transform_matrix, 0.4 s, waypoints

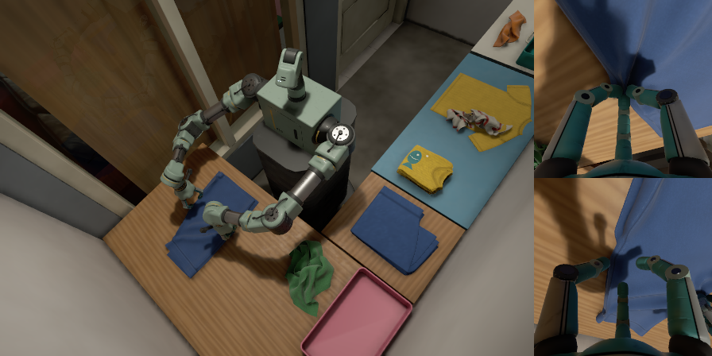R 538 -258 854, 0 0 -100, 0 100 0, 44, tips 0 -30 147, 26 15 147, -26 15 147. L 531 -23 814, -1 0 -100, 0 -100 0, 3, tips 0 13 144, 9 -4 144, -5 -1 145. Base. Camera 602 580 2204, -24 -41 -88, -67 73 -16
right matrix: -1.000 0.002 0.000 0.538 0.002 1.000 0.001 -0.258 0.000 0.001 -1.000 0.854; gripper: 0.044; thumb: 0.000 -0.030 0.147; index: 0.026 0.015 0.147; middle: -0.026 0.015 0.147
left matrix: 1.000 0.000 -0.007 0.531 0.000 -1.000 0.003 -0.023 -0.007 -0.003 -1.000 0.814; gripper: 0.003; thumb: 0.000 0.013 0.144; index: 0.009 -0.004 0.144; middle: -0.005 -0.001 0.145
base: 0.000 0.000 0.000

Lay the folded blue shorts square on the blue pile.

right matrix: -1.000 0.002 -0.001 0.534 0.002 1.000 0.001 -0.258 0.001 0.001 -1.000 0.850
left matrix: 1.000 0.000 -0.008 0.531 0.000 -1.000 0.005 -0.016 -0.008 -0.005 -1.000 0.815; gripper: 0.024; thumb: 0.000 -0.009 0.131; index: -0.020 0.011 0.120; middle: 0.025 0.014 0.119
